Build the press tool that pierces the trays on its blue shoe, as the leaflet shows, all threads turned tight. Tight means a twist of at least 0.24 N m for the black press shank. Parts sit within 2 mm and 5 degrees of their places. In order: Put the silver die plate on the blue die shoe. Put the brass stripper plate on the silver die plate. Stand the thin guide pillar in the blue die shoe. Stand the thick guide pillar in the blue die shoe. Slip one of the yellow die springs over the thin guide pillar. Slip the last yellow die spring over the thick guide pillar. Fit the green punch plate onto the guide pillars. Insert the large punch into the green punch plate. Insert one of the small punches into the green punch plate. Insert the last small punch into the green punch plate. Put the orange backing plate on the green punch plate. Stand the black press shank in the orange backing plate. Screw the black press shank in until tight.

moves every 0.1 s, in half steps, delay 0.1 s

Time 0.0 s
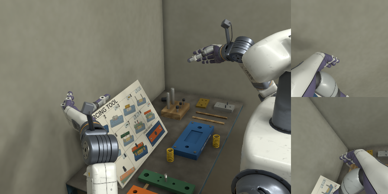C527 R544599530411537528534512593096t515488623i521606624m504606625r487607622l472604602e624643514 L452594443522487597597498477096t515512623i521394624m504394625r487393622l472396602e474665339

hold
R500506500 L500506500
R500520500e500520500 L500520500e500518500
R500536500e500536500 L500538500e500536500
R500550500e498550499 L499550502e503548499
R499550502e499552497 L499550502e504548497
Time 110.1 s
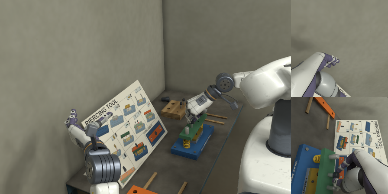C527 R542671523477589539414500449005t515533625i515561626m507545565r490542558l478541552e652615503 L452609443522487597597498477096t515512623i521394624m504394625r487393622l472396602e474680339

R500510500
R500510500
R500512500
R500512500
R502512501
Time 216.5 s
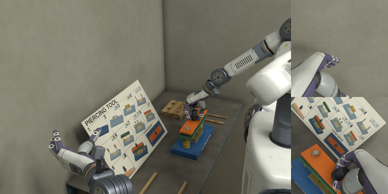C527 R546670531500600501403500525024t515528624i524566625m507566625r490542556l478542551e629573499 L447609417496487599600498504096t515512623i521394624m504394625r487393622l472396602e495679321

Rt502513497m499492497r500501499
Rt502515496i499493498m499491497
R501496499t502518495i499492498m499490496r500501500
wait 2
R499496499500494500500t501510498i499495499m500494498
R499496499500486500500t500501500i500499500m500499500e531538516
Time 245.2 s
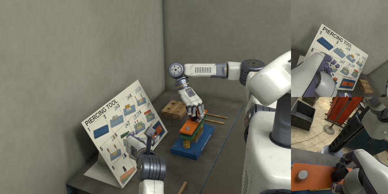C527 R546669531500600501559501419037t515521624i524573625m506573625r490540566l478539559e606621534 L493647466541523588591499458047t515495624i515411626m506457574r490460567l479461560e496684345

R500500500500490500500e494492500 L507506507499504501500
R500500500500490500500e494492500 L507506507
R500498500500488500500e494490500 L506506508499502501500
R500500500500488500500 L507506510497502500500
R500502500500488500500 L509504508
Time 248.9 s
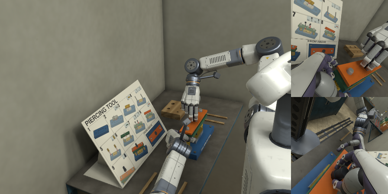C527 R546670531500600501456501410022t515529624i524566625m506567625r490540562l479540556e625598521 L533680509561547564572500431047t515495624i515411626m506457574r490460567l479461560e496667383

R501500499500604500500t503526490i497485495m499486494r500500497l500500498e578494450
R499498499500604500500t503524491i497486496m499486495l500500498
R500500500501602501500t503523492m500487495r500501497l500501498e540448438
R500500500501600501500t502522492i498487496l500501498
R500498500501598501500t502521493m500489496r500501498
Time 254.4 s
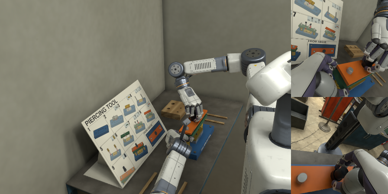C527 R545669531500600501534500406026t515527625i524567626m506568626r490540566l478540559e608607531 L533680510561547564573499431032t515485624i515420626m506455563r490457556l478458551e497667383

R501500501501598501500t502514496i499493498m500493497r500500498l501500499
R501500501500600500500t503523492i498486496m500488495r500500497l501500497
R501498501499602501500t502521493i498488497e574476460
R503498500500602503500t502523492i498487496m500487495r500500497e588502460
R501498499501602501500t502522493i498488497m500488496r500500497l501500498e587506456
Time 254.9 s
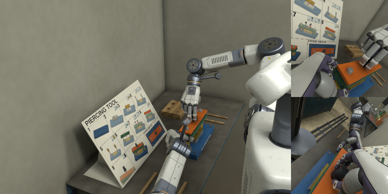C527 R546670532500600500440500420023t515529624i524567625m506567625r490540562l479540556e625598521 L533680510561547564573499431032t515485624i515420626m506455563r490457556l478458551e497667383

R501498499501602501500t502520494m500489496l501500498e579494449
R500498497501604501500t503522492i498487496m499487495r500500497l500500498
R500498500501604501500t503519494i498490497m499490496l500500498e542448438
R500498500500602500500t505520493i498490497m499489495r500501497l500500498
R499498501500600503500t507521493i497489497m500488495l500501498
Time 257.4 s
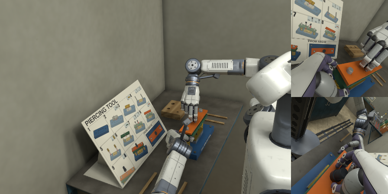C527 R545669531500600500487500401037t515521624i524573625m506573625r490541564l478540557e620618529 L533680510561547564573499431032t516485624i516420626m506455563r490457556l478458551e497667383

hold
R503500500500498500500r500500502l501500501
hold
R499500501
R500500503500502500500t500508500i500491500m500490500
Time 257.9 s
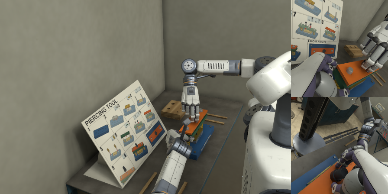C527 R545669531500600500491500400037t515521624i524573625m506573625r490541566l479539559e619618530 L533680509561547564573500431032t516485624i516420626m506455563r490457556l478458551e497667383

R501500501500508500500t500511500i500488500m500488500
R501500501500528500500t500510501i500493500m500493500
R501500501501568499500t501504499i499499499m500499499r500500499
R503500500500600500500t503516495i498493497m500495496r500500497l500500498
R504500498500618500500t506527489i497487495m499488493
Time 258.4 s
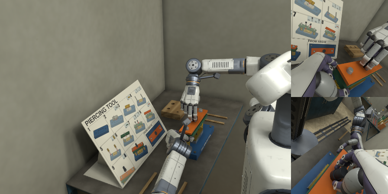C527 R545670531501600500443500418023t509528624i524566625m506566625r490541564l479539558e628611524 L533680510561547564573499431032t516485624i516420626m506455563r490457556l478458551e497667383

R504500498500620500500t509528489i498486495m499487494r500500497l501500497
R501498499501620501500t512530489i497483495m499483494r500500497
R500500500500476500500t516529489m500484494l501501498e486514514 L500500500
Rm500488495r500500497l500501498
Rt515528489i497482494m500490496l500500498 L496502504
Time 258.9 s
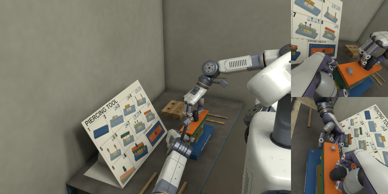C527 R545670532501600500425501434018t512530623i524566625m505560623r490541561l479540555e634606519 L533680509561547564573500431032t514486624i516421626m506455563r490457556l478458551e497667383

Rm500493497r500501497l500500498
Ri497479493l500501498
Rt508527489i497480493m500495498r500501497l500501498
Rt508526490i498481494m500496498 Lt505471494i502525494
Rt508525491i498482494r500501498l500501499
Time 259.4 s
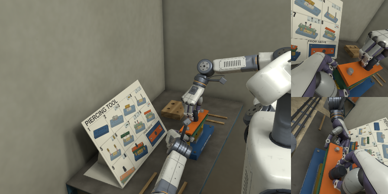C527 R545670532501600500427501432018t513530623i524567626m505559623r490542557l478541552e633607520 L533680510561547564573500431033t515486624i516422626m506455563r490457556l478458551e497667383

R504500493500502500500t508524491m501497499l500501499
R507500490500506500500r500501499
R508500489500520500500t508523491
R508500489500548500500t509523492m500497499
R508500489500574500500
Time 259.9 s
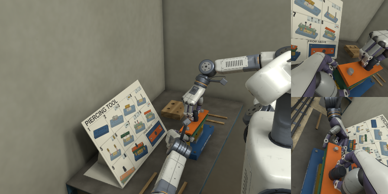C527 R546670532500600501413500451019t509530623i524566625m506561624r490543556l478542551e637603516 L533680510561547564572500431033t515487624i516422625m506455563r490457556l478458551e497667383

R507500490499586499500e526424441
R504500490497582500500t516523492i497485495m500493498e506410442
R503500491500562500500e491422455
R500500500500472500500t521523492m499490496e500534520 L500500500500500500500
hold
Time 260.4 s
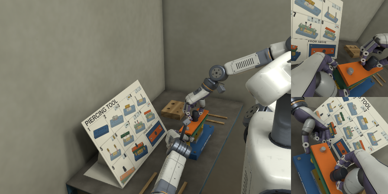C527 R546669531500600501403500476019t509530623i524565625m506563625r490543556l478542551e640592508 L533680509561547564572500431033t516486624i516421625m506455563r490457556l478458551e497667383

hold
Rt517524491i497484495m500492497
R501500493501500499500
Rt517525490i497483494
R501500496
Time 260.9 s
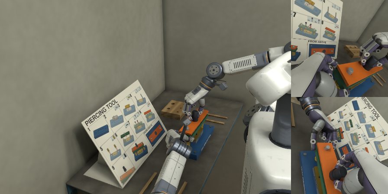C527 R546669532500600501404500473020t511530623i524566625m506562625r490543556l478542551e640596510 L533680510561547564572500431033t516486624i516422625m506455563r490457556l478458551e497667383

hold
R501500493499506499500
R500500492499512499500 Lt505470493i501526494
R501500490499512499500
hold
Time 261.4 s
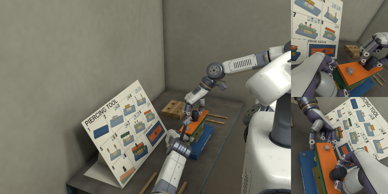C527 R546669532500600501402501478019t510530623i524566625m506563625r490543556l478542551e640595510 L533680510561547564572500431033t515486624i515422625m506455563r490457556l478458551e497667383

L501500499t505471494i502525495
R500500492500502500500
Lt505472494i502524495
hold
Lt505474495i503523496
R500498497500500500500
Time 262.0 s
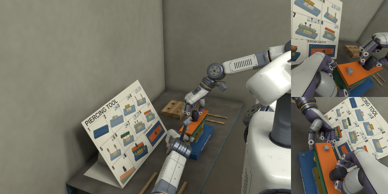C527 R546669532500600501402500478019t510530623i524566625m506563625r490543556l478542551e640595509 L533680509561547564572501431033t515486624i515421625m506455563r490457556l478458551e497667383

hold
R500500497
hold
hold
R501500499500500500500
Rt518526490i497482494
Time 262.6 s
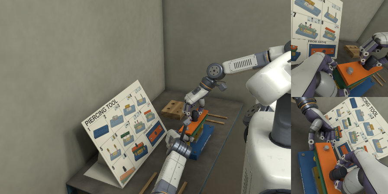C527 R546670532500600501403500477019t511530623i524566625m506563625r490543556l478542551e640595510 L533680509561547564572500431032t516486624i515421626m506455563r490457556l478458551e497667383

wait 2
Rt512523492i497483494 Li502525495
Rt508510498i498492498m500496499 Lt504472494i503527494
Rt500499500i500501500m500501500
Rt501497500i500503500m500503500
Rt501496500i500505500m500504500
Rt503492501i499507500m500508500r500498502l500499501
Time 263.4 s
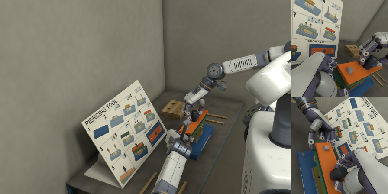C527 R546669532500600501403500478026t511527623i525569625m506566625r490543556l478542551e640595510 L533680509561547564573500431032t517485624i515421626m506455563r490457556l478458551e497668383

Rt503493501i499505500m500509500r500498506l501498505
Ri499501500m500505500r500500505l500499504
Rt502499500r500499503l500499503
Rm501499500r500500502l500500502
hold
Rr500500502l501500502
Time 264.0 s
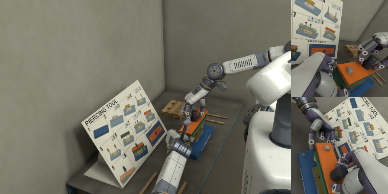C527 R546670532500600501403500478037t514521624i524573625m507573625r490541564l479540557e640595510 L533680509561547564573500431032t516486624i515421626m506455563r490457556l478458551e497668383

Rr500500502
Rr500500502l500500502
Rr500500502 Lt502472494
hold
Rr500500501l501500501 L504500498
hold
L506500497
Rl500499500
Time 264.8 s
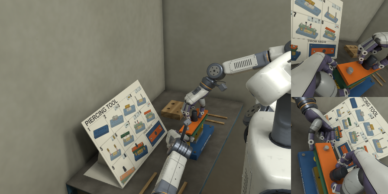C527 R546670532500600501403500478037t514521624i524573625m507573625r490541566l479540559e640595510 L533680509561547564573500431032t516485624i515420626m506455563r490457556l478458551e497668383

R500498500
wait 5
L504500498
hold
hold
L500500500t501479496i501521496
L499498501t500493499i500507499
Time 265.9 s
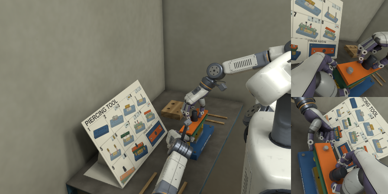C527 R546669532500600501403500478037t514521624i524573625m507573625r490541566l479539559e640595510 L533680509561547564573500431032t516485624i515420625m506455563r490457556l478458551e497668383

Lt500501500i500499500
Lt501503500i501497500
Lt501504500i501495500
L497500500t500509500i500491500m500501505r500502503l500502504
L491496492t499507500i500495500m500502507r501503504l500501503
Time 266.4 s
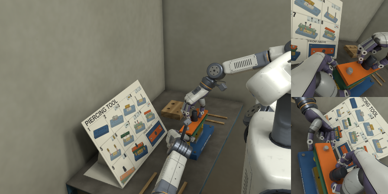C527 R546669532500600501403500478037t514521624i524573625m507573625r490541566l479539559e640595510 L533680509561547564572500431044t516493625i515412625m506456565r490458558l478459553e497668383

L481488482t499504500i500499500m500502508r500501505l501502506
L464474465t499500500m500500506r500501503l501500503
L451466453t500499500m500499504l500500503
L445460445m500499503r500500502l500500502e453458444
L445458445r500500502e453452442
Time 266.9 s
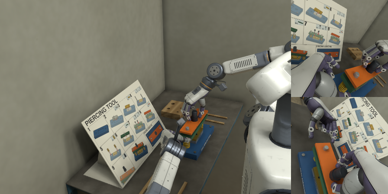C527 R546669532500600501403500478037t514521624i524573625m507573625r490541566l479539559e640595510 L522672499561547564573500431044t515494624i515413625m506457574r490460563l478460558e489662373

L445458445r500500502
L449462449r500500502l501500501
R500500500 L459468458r500500502
L474480472r500500502l500501501
L488490486l500501501
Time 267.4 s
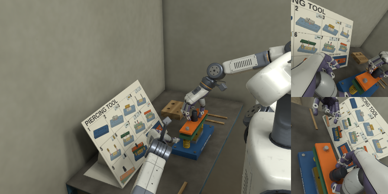C527 R546669532500600501403500478037t514521624i524573625m507573625r490541566l479539559e640595510 L512664488561547564573500431044t515494624i515413625m506456574r490460566l479461559e481653361

hold
L500502500
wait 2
L500500500
L501502501t500495500i500506500
L506510508t500489500i500512500
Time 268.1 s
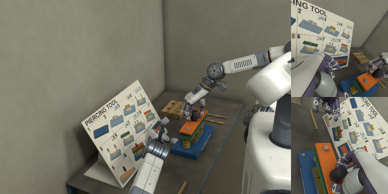C527 R546669532500600501403500478037t514521624i524573625m507573625r490541566l479539559e640595510 L512664488561547564572500431044t515494624i515413625m506456574r490460566l479461560e481652360

L515522517t500489500
L528542532499500501500t500497500i500505500
L539558546497500503500t500498500i500502500e528538549
L545568551497500503500t500498500e535542556
L544566550497500503500t500501500
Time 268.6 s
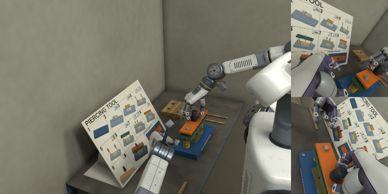C527 R546669532500600501403500478037t514521624i524573625m507573625r490541566l479539559e640595510 L520675497561548563572500431028t515484625i515424625m506456574r490460566l479461560e486660369

L535552539t500496499i500506499m500500499l500500499
L522532526499500501500t500499500i500501500m500500501l501500500
L509516511t500494499i500504499m500500499l500500499
Lt499500500i500497500m500500501l500500501
L500500500
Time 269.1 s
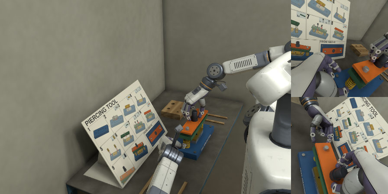C527 R546669532500600501403500478037t514521624i524573625m507573625r490541566l479539559e640595510 L525684502560550562572500431023t515480624i515427625m506457574r490460566l478461559e492666375

hold
Lt500501500
L504502504l501500500
L512508511
L519516518
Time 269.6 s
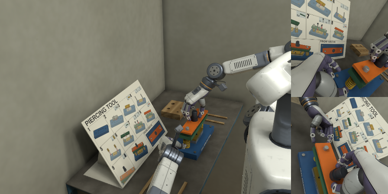C527 R546669532500600501403500478037t514521624i524573625m507573625r490541566l479539559e640595510 L526684503560550562572500431026t515482624i515425625m506457575r490460566l479461560e492666377

L522520524
L525522526
L526522528
L526520525
L520516522
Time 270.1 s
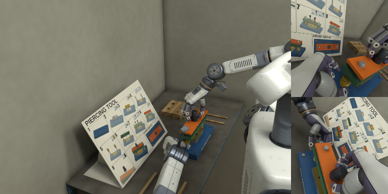C527 R546669532500600501403500478037t514521624i524573625m507573625r490541566l479539559e640595510 L531689509560550562572500431026t515482624i515425625m506457575r490460566l479461560e499671383

L516512515e515504517
hold
hold
hold
hold
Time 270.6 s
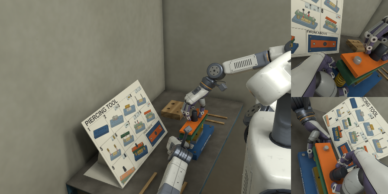C527 R546669532500600501403500478037t514521624i524573625m507573625r490541566l479539559e640595510 L534691512560550563572500431026t515482624i515425625m506457575r490460566l479461560e500671385

Lt500496500i499504500
hold
Lt500496500i500504500
Lt500496500i500504500
Li500504500
Lt500497500i500504500
